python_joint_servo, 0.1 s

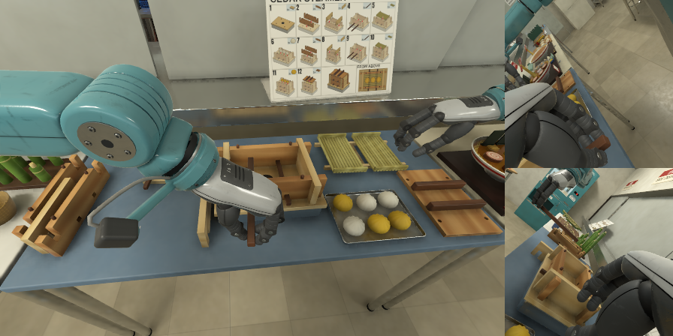R joints 110 72 -102 71 155 -80 -87, 501 -380 207, 8 40 -91, 17 90 41, 30, tips 15 24 125, 24 70 126, 6 69 126. L joints 113 30 -90 127 98 -51 7, 335 -22 205, 0 -2 -100, 1 100 -2, 7, tips 14 -35 125, 24 -56 126, 6 -58 125. Torso joints 240. Base. Head -5 45. Camera 177 -8 497, 71 -7 -70, -9 -100 0
right.servo_j([1.919, 1.262, -1.778, 1.246, 2.698, -1.403, -1.521])
right.gripper.move(0.030)
right.move_thumb(0.015, 0.024, 0.125)
right.move_index(0.024, 0.070, 0.126)
right.move_middle(0.006, 0.069, 0.126)
left.servo_j([1.974, 0.525, -1.564, 2.210, 1.708, -0.886, 0.127])
left.gripper.move(0.007)
left.move_thumb(0.014, -0.035, 0.125)
left.move_index(0.024, -0.056, 0.126)
left.move_middle(0.006, -0.058, 0.125)
torso.move(0.240)
base.move(0.000, 0.000, 0.000)
head.move(-0.095, 0.778)

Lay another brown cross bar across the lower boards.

right.servo_j([1.921, 1.263, -1.777, 1.249, 2.697, -1.402, -1.519])
right.move_thumb(0.016, 0.023, 0.125)
left.servo_j([1.938, 0.452, -1.631, 2.267, 1.518, -0.827, 0.310])
left.gripper.move(0.000)
left.move_thumb(0.017, -0.050, 0.120)
left.move_index(0.022, -0.049, 0.123)
left.move_middle(0.006, -0.051, 0.123)
head.move(-0.096, 0.779)
